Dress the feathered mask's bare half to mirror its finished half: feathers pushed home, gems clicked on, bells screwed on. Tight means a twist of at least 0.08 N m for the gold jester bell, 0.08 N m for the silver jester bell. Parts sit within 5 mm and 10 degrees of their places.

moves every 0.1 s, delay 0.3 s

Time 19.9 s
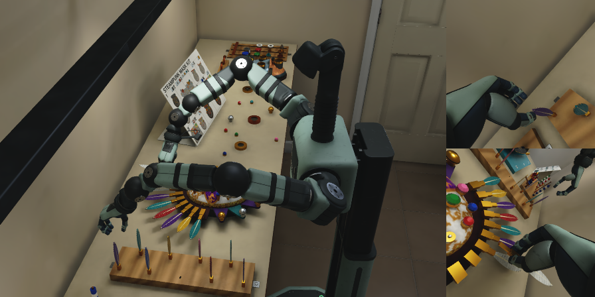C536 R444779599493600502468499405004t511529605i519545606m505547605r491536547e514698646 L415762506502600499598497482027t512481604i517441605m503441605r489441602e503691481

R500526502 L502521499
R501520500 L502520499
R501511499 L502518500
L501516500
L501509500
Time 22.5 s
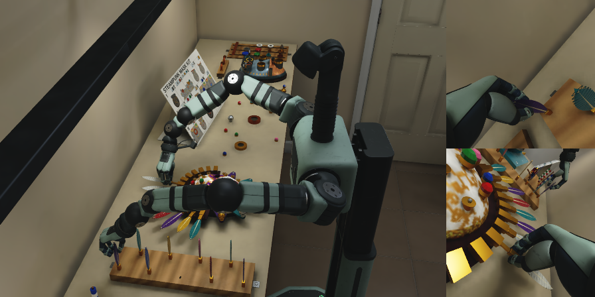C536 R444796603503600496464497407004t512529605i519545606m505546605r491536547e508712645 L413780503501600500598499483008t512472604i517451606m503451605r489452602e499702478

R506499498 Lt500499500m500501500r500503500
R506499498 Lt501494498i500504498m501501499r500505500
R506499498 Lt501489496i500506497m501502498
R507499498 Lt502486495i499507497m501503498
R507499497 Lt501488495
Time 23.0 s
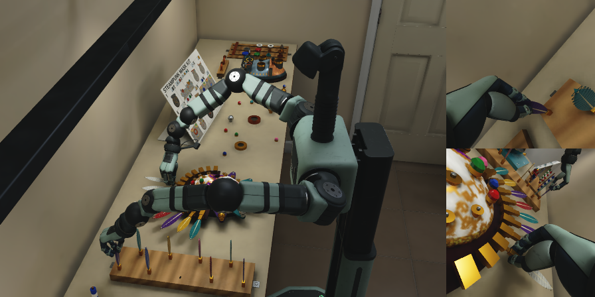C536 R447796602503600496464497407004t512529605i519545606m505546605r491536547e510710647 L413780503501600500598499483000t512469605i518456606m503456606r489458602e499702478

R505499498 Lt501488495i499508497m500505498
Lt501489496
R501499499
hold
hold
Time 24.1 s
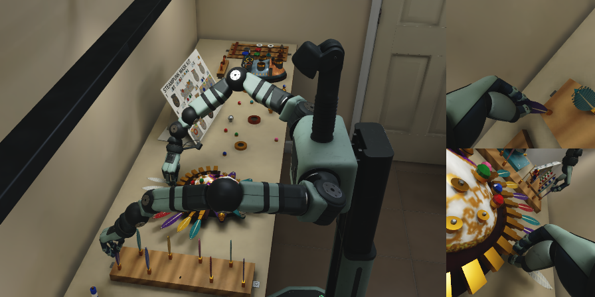C536 R448796602503600496464497407004t512529605i519545606m505546605r491536547e511710648 L413780503501600500598499483000t513467604i518457605m503457605r489462603e499702478

R502497500 L503467504
R502489500i499501500m500501500 L505466513
R502477500t501500500 L507470523
R502463499t501497499i499503499m500503499 L510474532500500499500
R503454496500500502500t500494500i500509500m500507500r500499503 L514478537499500498500
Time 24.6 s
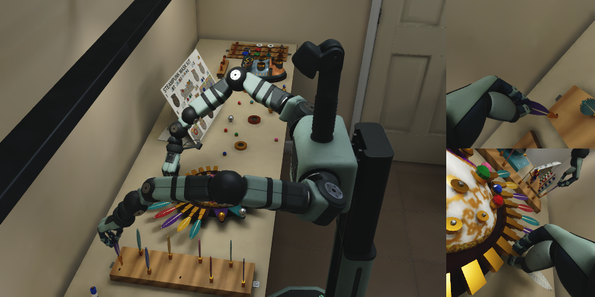C536 R449795602503600496465497407008t512527605i520547606m505548605r491536547e511709648 L413768505500600500598500483000t513467604i518457605m503457605r489462603e501696479

R508450484502500507500t500492499i500511499m500510500r500499504 L519482539499501497500
R513453470505500513500t500491500i501512500m500511501r500499504 L523484538499501495500
R519465457508499519500t501490500i501512500m500511500r500499504e515473497 L530484533498501492500
R522479449509499522500t500490500i501511500m500510500r500499504e507479492 L535485528497501490500
R523486446509499523500t500494500r500499504e499480483 L538486524497501489500
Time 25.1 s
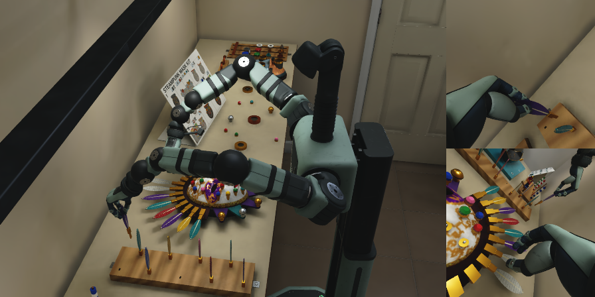C536 R450774598495600497465496406022t512521605i519555605m505556605r491535550e517698649 L419756523504600499598496482000t513467604i518457605m503457605r489462603e503688489

R523488446509498524500e494478473 L540487520496502487500
R522489446509498524500e489477461 L540488516496502487500
R522489446509499524500e486475447 L539489514496502487500
R522489447510499524500e487474430 L535490512497501488500
R522490448509499523500 L530491510498501490500
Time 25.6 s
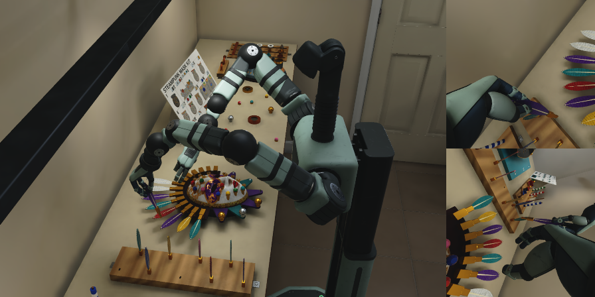C536 R461764572455589512469497405043t512511605i520568605m505567605r491534555e521684643 L438749538524597493595475480000t513467604i518457605m503457605r489462603e508680499

R520490452508499521500 L523493507498501493500
R517492459507499518500 L517495505498501495500
R513494470505499514500 L510497503
R509496481503499509500 L504498502500500499500
R505498491501500505500 Lt502488496
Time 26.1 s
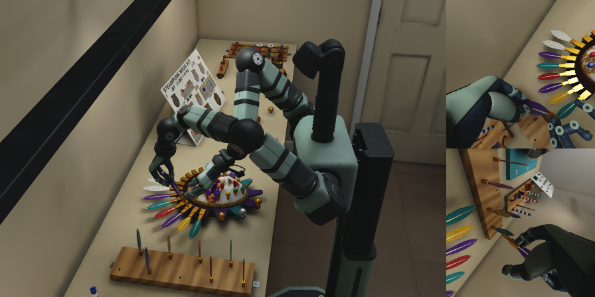C536 R471757546423560522472499404044t512511605i520568605m505568605r491534555e519671604 L454744544540591488589458480000t513467604i518457605m503457605r489462603e513675505

hold
R501500501
hold
hold
hold
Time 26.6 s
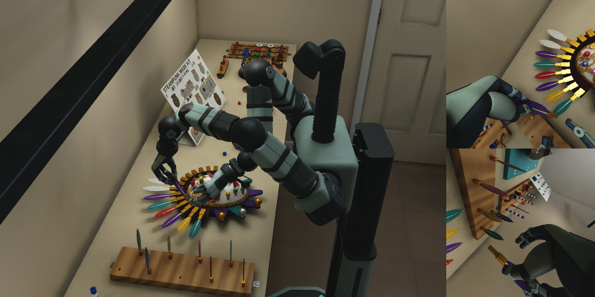C536 R474756539417550523473499404044t512511605i520568605m505568605r491534555e525670582 L455744544542590488588456480000t513467604i518457605m503457605r489462603e514674506

R502500500
R502500501
hold
hold
hold
R494504504500497499500t500505500i500496500m500496500
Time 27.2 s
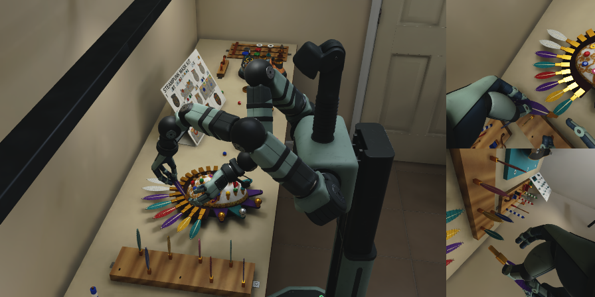C536 R474756539417550524473499404044t512511605i520568605m505568605r491534555e525670582 L455743544542590488588456480000t513467604i518457605m503457605r489462603e514674506

R487508508500494498500t500506500i500495500m500495500
R484509509i500495500m500495500
R486508507499498500500t500505500i500495500m500495500
R493505503t500505500i500495500m500495500e488508515
Ri500495500m500495500
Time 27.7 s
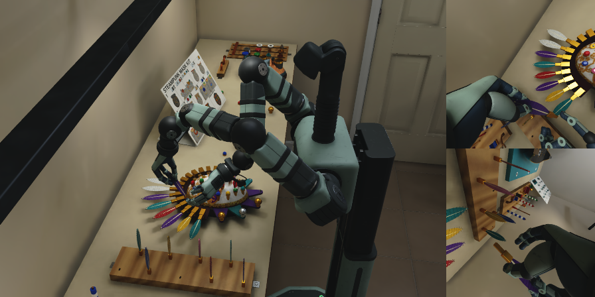C536 R470758541417552519477500403036t512515605i520564605m505564605r491534555e520671589 L455743544542590488588457480000t513467604i518457605m503457605r489462603e514674506

Rt500505500i500495500m500495500
Rt500505500i500495500m500495500
Rt500505500i500495500m500495500 L501500500
Rt500505500i500495500m500495500
Rt500505500i500495500m500495500
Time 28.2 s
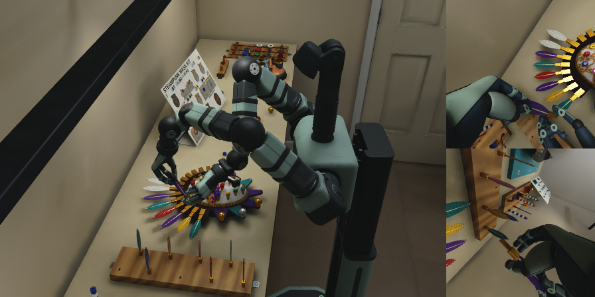C536 R467760542416552518478499402023t512521605i520557605m505557605r491534555e515674595 L455743544542590488588456480000t513467604i518457605m503457605r489462603e514674506

Rt500506500i500495500m500495500
Rt500506500i500495500m500495500
Rt500501500i500494500m500499500
Rt500506498i499498499m500497499
Rt501513495i499495498m500495497r500500498
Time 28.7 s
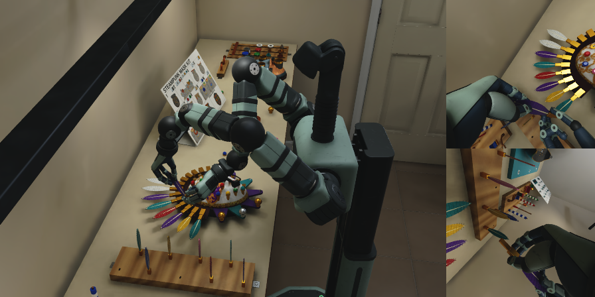C536 R467760542416552518478499402010t513528605i520550606m505550606r491534555e515674595 L455744544542590488588456480000t513467604i518457605m503456605r489462603e514674506

Rt502520493i498494497m499492496
Rt502519493i498492497r500500497
Ri498491496m499491496 Lt501491497i499505498m500503498
Rr500500498 L502499500500501500500t500497499i500502499m500501499
Rr500500498 L502499500501502500500t500501500i500499500m500499500
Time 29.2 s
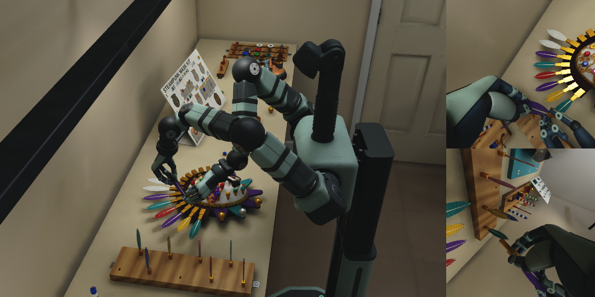C536 R467760542416552518478499402007t513530605i520549606m505549605r491534554e515674595 L455744544542590488588456480000t513467604i518457605m503456605r489462603e514674506

Ri499492497r500500498 L501500500r500499500
R501499501 L500501499t500501500i500499500m500499500r500498500
R503500509500500499500r500500498 L495503494501500503500t500501500m500499500
R504500520499500498500 L489507488501499506500t500503500i500497500m500497500r500496500
R500503531497502494500 L482511482502498509500t500507500i500492500m500493500r500494500
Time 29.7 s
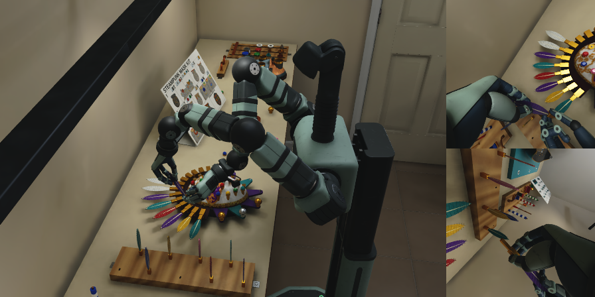C536 R467760542416552518478499402004t512531604i520548605m505548605r491534551e515674595 L455744544542590488587457478001t513469605i518455606m503455606r489462602e514674505

R495506540495504489500r500501498 L476515477503498512500t500509500i500488500m500490500r500486500
R489510546493505484500e501517575 L470519471504498515500t500510500i500488500m500489500r500484500e489512466
R484512549491505481500 L467521466505497516500t500506500
R481513550490505479500 L467521466505497516500r500492500
R481512550490506479500 L470520469504497516500i500499500
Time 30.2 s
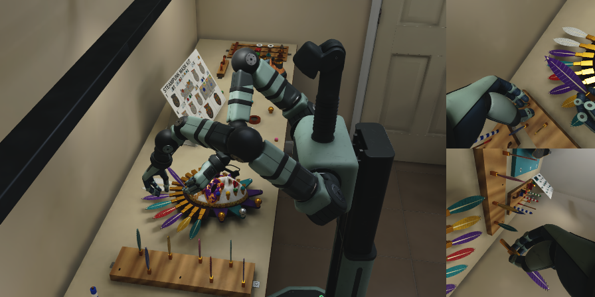C536 R466763557424562519474498403004t512531604i520548605m505548605r491535548e515674612 L446750535528596492593471479016t513476605i518447606m503447605r489452602e511676497

R482513550490506479500 L478520476503498512500
R482513550490506479500 L486522483502499508500
R482514551491506479500 L493524492501499505500
R482515551491506478500 L498526497
R482515549491506479500 L500524500
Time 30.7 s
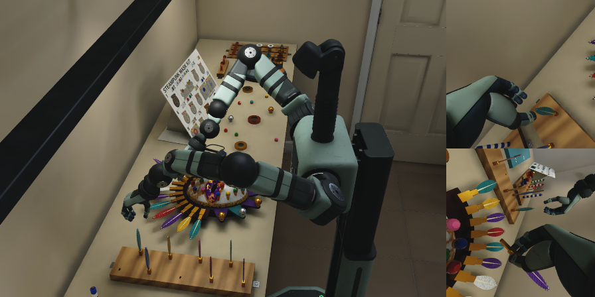C536 R456771583456589512462493408004t512531604i520548605m505548605r491535547e520685644 L430761520503600499598497482027t513481605i518441606m503441605r489441602e507683481

R483515546491506480500 L501520500
R487519537493505484500 L501518499
R491523526495503489500 L502518499
R495527514497502494500 L501516499
R498529506499501497500 L502515499
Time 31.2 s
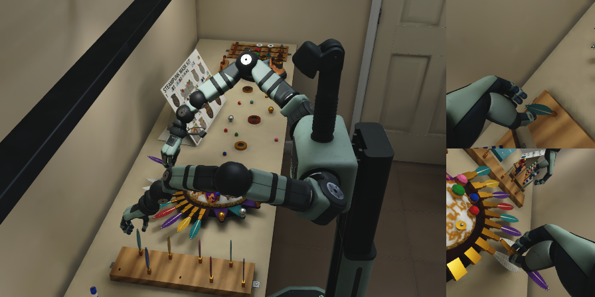C536 R446780609493600499450496414004t512531604i520548605m505548605r491535547e519695651 L428774519500600499599500483027t513481605i518441606m503441605r489441602e504690480

R500526502 L501508499
R501519500500500500500
R502509499
R502502499
L502499499
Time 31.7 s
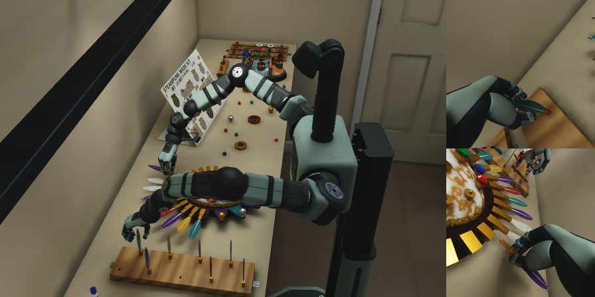C536 R444794615502600495447497415004t512531604i520548605m505548605r491535547e513707650 L428781519500600499599500483027t513481605i518441606m503441605r489441602e501694480

R501499499
hold
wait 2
R500498498
hold
hold
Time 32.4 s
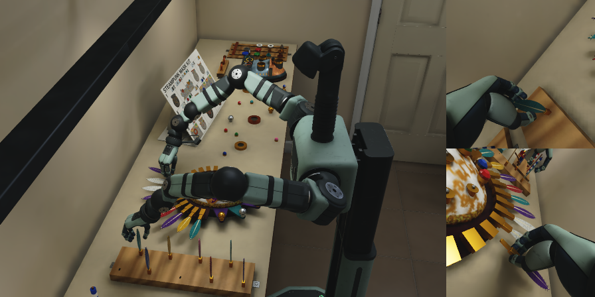C536 R444796614502600495447497415004t512531604i520548605m505548605r491535547e513708650 L428781519500600499599500483027t513481605i518441606m503441605r489441602e501694480

hold
R503500499501500501500t503516494m500491495r500501499 L501500499t500496500i500505500m500504500r500504500
R506500499501499503500e503502504 L500501499t500494500i500506500m500506500r500506500
R507499498502499503500e504501505 Li500506500
R507499498502499502500e502499502 L501500499t500495500i500506500m500506500r500506500
R506499497501499502500 Lt500495500i500506500m500506500r500506500
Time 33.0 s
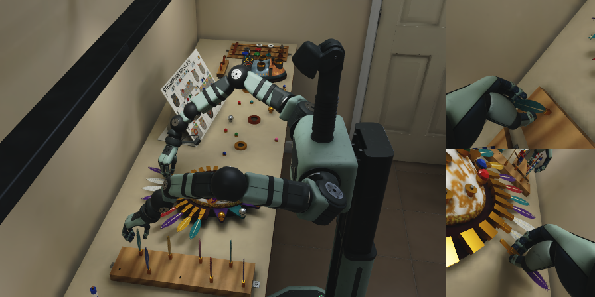C536 R444796614502600496447497415004t512531604i520548605m505548605r491535547e512708650 L428781519500600500599500483026t513480605i518442606m503442605r489441602e501694480

R506500497500500501500 Li500506500m500506500r500506500
R506499496 Lt500495500i500507500m500506500r500506500
R506499496 L501499499t500495500i500507500m500506500r500506500
R501499499500500500500 Lt500495500m500506500r500505500
R501499500 Lt500495500
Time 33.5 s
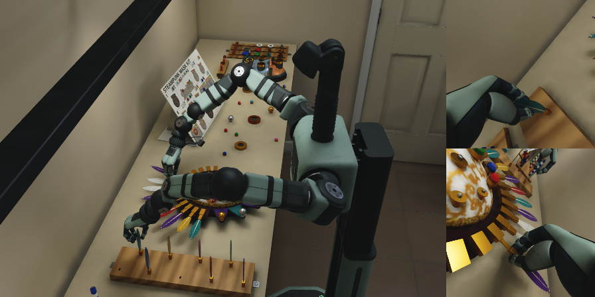C536 R446796613498600498449497414004t513531604i520548605m505547605r491536546e515707652 L428782519500600499599500483008t513472605i518451606m503451606r489451603e501695480

Lt500496499i499504499m500501499r500504499
Lt500494498r500505499
Lr500504500
Li500503499m500502499
Lt501494497i500505498
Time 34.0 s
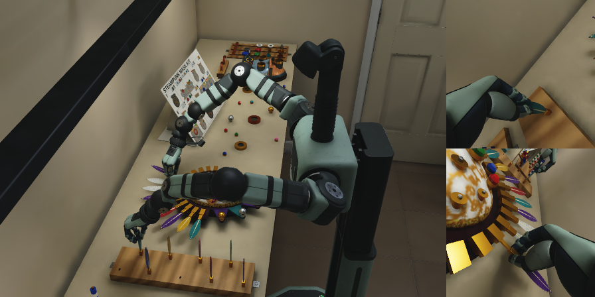C536 R447796613497600498448496414004t512531604i520548605m505547604r491536546e515707652 L428782519500600499599500483000t513469606i518457606m503457606r489458602e501695480

R499499500 Lt501489496i500507497m501504498
R497499502 Lt502487495i499508497m501504498
hold
Lm500504498
hold
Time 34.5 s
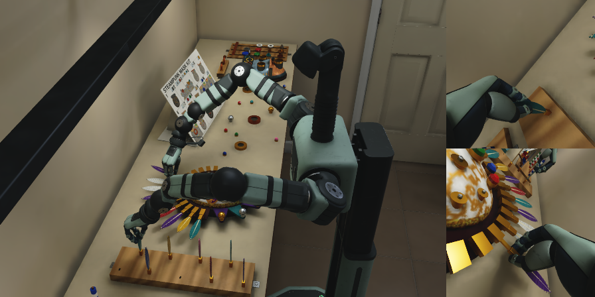C536 R446796613498600497449497414004t513531604i520548605m505547604r491536546e515707652 L428782519500600499599500483000t513468604i518457606m503456606r489462602e501695480

hold
R500499499501499499500
R500499499501498497500
R501499498501497496500
R502499498501497497500
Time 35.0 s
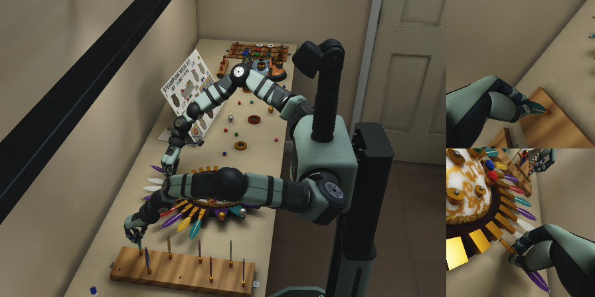C536 R445796614498600497449497414004t513531604i520548605m505547604r491536546e514708652 L428782519500600499599500483000t513467604i517457606m503456605r489462602e501695480

R504499498501498498500
R506499497m499493497
R506499496
R506499497
R506499497
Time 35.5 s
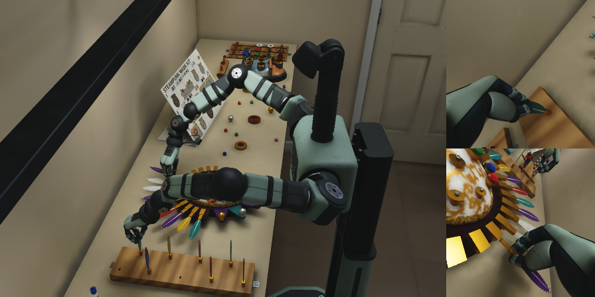C536 R446796613503600499452501412004t513531604i520548605m505547604r491536546e512707649 L428782518500600500599500483000t513467604i517457606m503456605r489462602e501695480

R506499496
R505499496
R506499497
R506499497
R506499497
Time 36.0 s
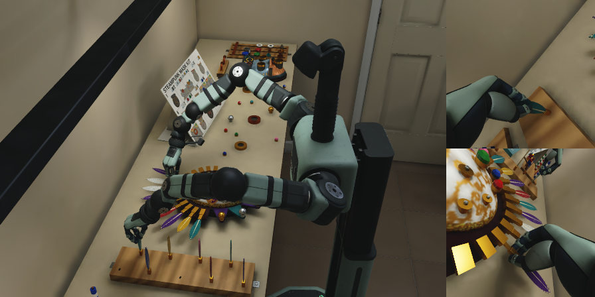C536 R448796612503600499452501412004t513531604i520548605m504548605r491536546e513706650 L428782519500600500599500483000t513467604i517457606m503456605r489462602e501695480

R506499496
R505499497
R505499497
hold
hold
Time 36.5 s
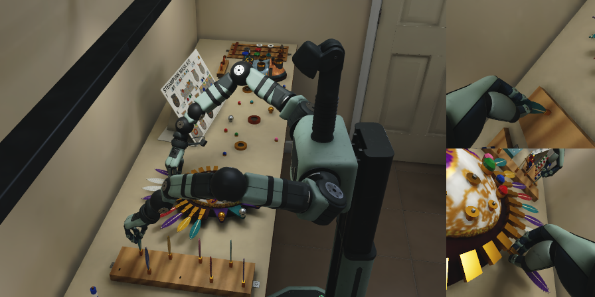C536 R451796611503600499452501412004t513531604i520548605m504548605r491536546e514705651 L428782519500600500599500483000t513467604i517457606m503456605r489462602e501695480

Rt502513495i499494498m500494497 L502493499
Rt501505498i499498499m500498499 L502485499
Rt500499500i500501500m500501500 L502478499
R502497499 L503474500
R501488499i500501500m500501500 L506470504499501498500
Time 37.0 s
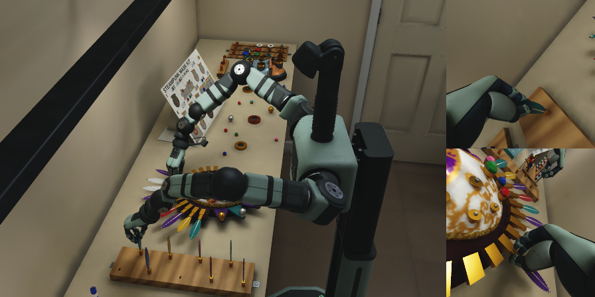C536 R452796610503600499452501412004t512531604i520548605m504548605r491536546e515705651 L428781519500600499599500483000t513467604i517457606m503456605r489462602e501694480

R501477499t501500500i500501500m500501500 L510468508499501496500
R502462498t500498500i500502500m500502500 L515469512498501494500
R504453495501500502500t500494500i500506500m500506500r500499503 L518473514498501493500
R507450481503499507500t500490500i500510500m500509500r500499504 L513483510499501495500
R511454466505497513500t500489500i500512500m501512500r500499504e517472497 L507492504499501497500
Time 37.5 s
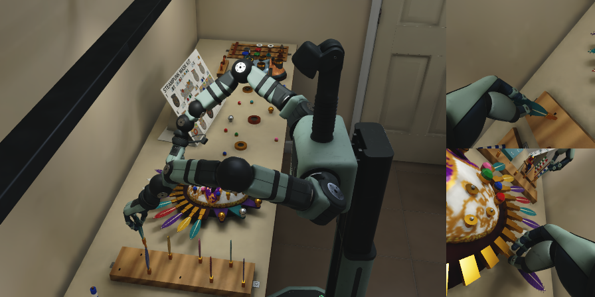C536 R452791610503600499452501412008t512529604i520549605m504550605r491536546e516702651 L430767520503600499598497482000t513467604i517457606m503456605r489462602e506686481

R515466451508496518500t501488500i500513500m501512500r500499505e513475493 L511491508499501495500
R518479443510496521500t500491500m501510500r500499505 L520484516498502491500
R520487441510495523500 L526480522497502489500
R520488441509495523500t500497500 L528481524496502488500
R520489441509495523500r500500501 L526484523497502489500
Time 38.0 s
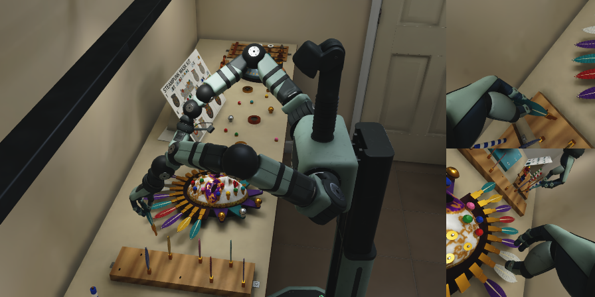C536 R456769597485599506456499410032t512517605i520562605m505562605r491535551e525687650 L436758526513599496597487481000t513467604i517457606m503456605r489462602e509680486

R520489440510495524500 L523485521497502490500
R519489439510496524500e487477424 L520487516498502491500
R519489440510496523500 L518489513498502492500
R518491447509496520500 L514491510499501494500
R516493455507496518500 L511493508499501496500
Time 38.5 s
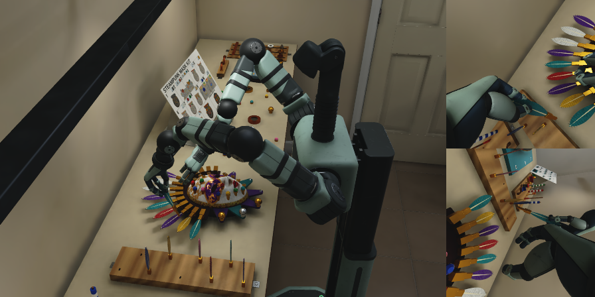C536 R465762567444581519465498406043t512511605i520567605m506568605r491534555e521673628 L449749539532594490592467478000t513467604i517457606m503456605r489462602e512675498

R511494467505497513500e508505443
R508496478503498509500e500509468 L503499502t500489496
R504498491e497507486 L500500502
R501500498501500502500e498503495
hold
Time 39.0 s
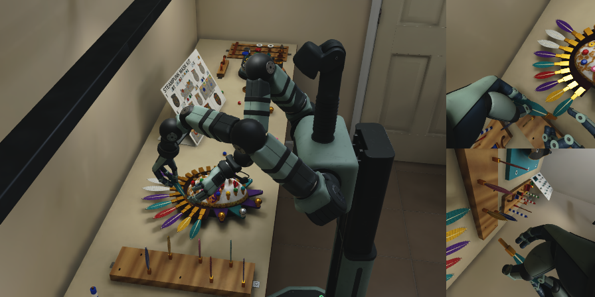C536 R473757542419554523472500404044t512511605i520567605m506568605r491534555e526668585 L456745543541591487588458477000t513467604i517457606m503456605r489462602e514674505

hold
hold
hold
R502500501
R502500502
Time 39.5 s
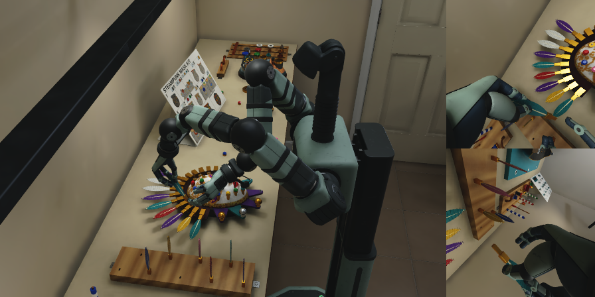C536 R473756539417550524473500404044t512511605i520567605m506568605r491534555e525669581 L456745544541590487588457477000t512467604i517457606m503456605r489462602e514674505

hold
hold
hold
R493502502498499498500t500504500i500497500m500497500
R485505503496498497500t500505500i500495500m500495500
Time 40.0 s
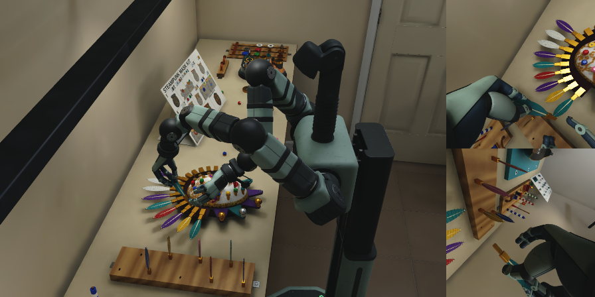C536 R474756540417550524473500404044t512511605i520567605m506568605r491534555e525669581 L456745544541590487588457477000t512467604i517457606m503456605r489462602e514674504

R483507505t500505500
R486508505t500505500i500495500m500495500
R493504502t500504500i500496500m500495500
Rt500504500i500496500m500495500
R503499499t500504500i500496500m500495500
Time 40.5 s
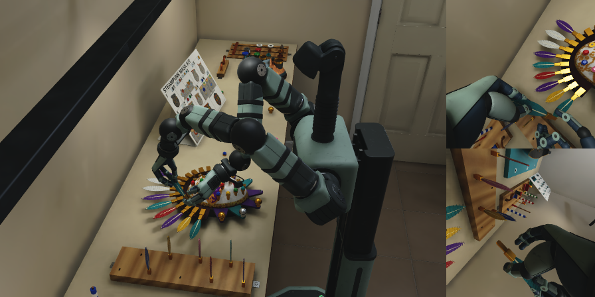C536 R468759541418553521474498403035t513516605i520563605m506563605r491534555e520672589 L455745544541590487588457477000t512467604i517457606m503456605r489462602e514674504

Rt500505500i500496500m500495500
Rt500505500i500496500m500495500
Rt500505500i500496500m500495500
Rt500505500i500496500m500495500
Rt500505500i500496500m500495500
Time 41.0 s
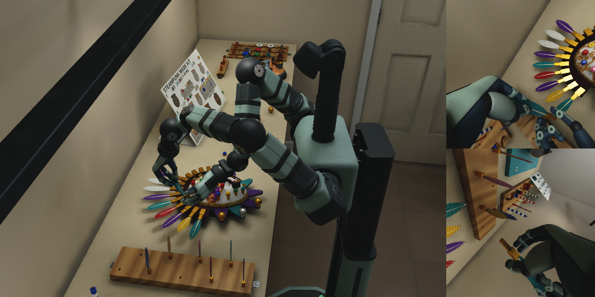C536 R467760541418553520475498403022t513522605i520557605m506556605r491534555e518673590 L456745544540591487588458477000t512467604i517457606m503456605r489462602e514674504

Rt500505500i500496500m500495500
Rt500505500i500496500m500495500
Rt500500499i500496500m500500499 Lt502489496
Rt500500499i500495500m500500499
Rt500506499i500499500m499497499
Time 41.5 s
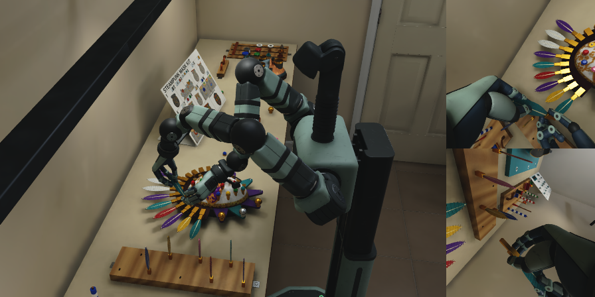C536 R466760541418553520475498403010t513528605i520551605m506550606r491534555e518673590 L456745544541590487588457477000t512467604i517457606m503456605r489462602e514674504

Rt501514497i499498499m499493498r500500499
Rt502520494i498495498m499491497r500500497
Rt502520493i498492497m500490496
Rm500489495
Rr500500498
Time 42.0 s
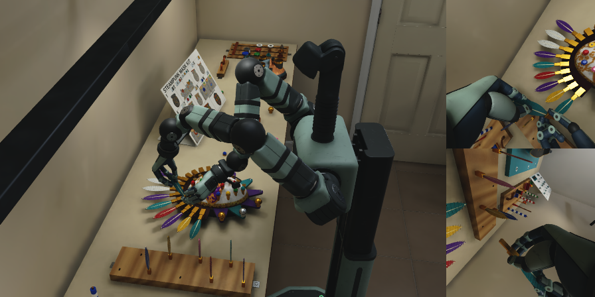C536 R466760541418553520475498403008t513529605i520550606m505549606r491534555e518673590 L456745544541591487588458477000t513467604i517457606m503456605r489462602e514674504

Ri499492497r500500498
Lt501491497i500506498
Rr500500498 Lt500496499i500502499m500501499
L501499500501502500500t500501500i499500500m500499500
Li499499500r500499500
R501499501r500501498 L501500499i500497501m500499500r500498500
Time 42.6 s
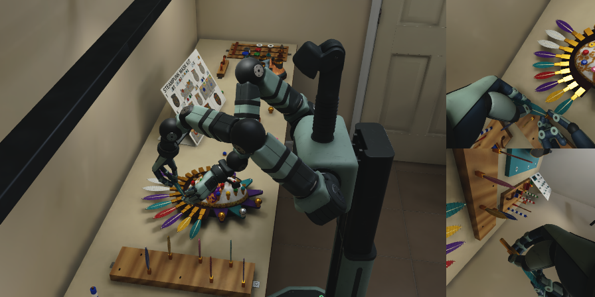C536 R466760541418553520475498403004t513531605i520548605m506547605r492534551e518673590 L456745544541590487588457477000t513467604i517457606m503456605r489462602e514674504

R503500509499500499500 L501503492501499503500t500500499i500496501m500499500
R505501519 L500508484502498507500t500502499i500495500m500497500r500496500
R503503532497503495500 L499513474503497511500t500507500i500491499m500492500r500491501
R499506542494505491500i499494498m498490495r500501499e494505560 L498517465503497514500t500510501i500489499m500490500r500488501e501502454
R493510550492507486500e495513579 L497520458504496517500t500511501i501489500m500489500r500487500
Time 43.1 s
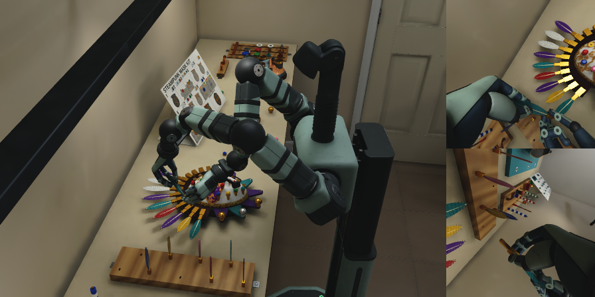C536 R467760542418554520475497403004t512531605i520547605m507548605r491535548e518672592 L455745543539591488588459475002t513469604i517455606m503455605r489460602e514674502

R488513556490508482500 L497523456505495518500t500507500i501491499
R487514558488509481500 L498523461505496516500t500503500r500493499
R487513558488510481500 L499523469504497513500i500498499r500495500
R487513558488510481500 L500524480502498509500r500496500
R486513558488510481500 L500525489501499505500
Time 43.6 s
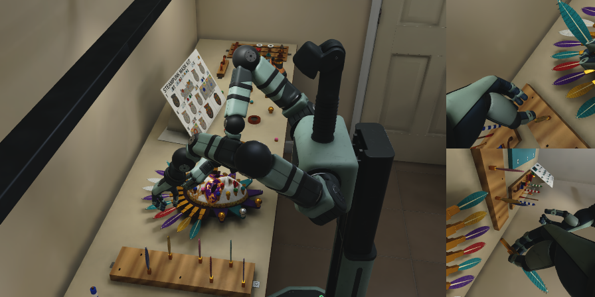C536 R464765565433571521464493407004t513531605i520548605m505547605r491536547e516676624 L453756524514599496597485480025t512480605i518443606m503443605r489446603e516675477

R486514559488510480500 L500526495
R486515559488509480500e512523528 L500526499
R486515557488509481500 L500525500
R488516555489509482500 L501522499
R491519544491507485500 L501519499
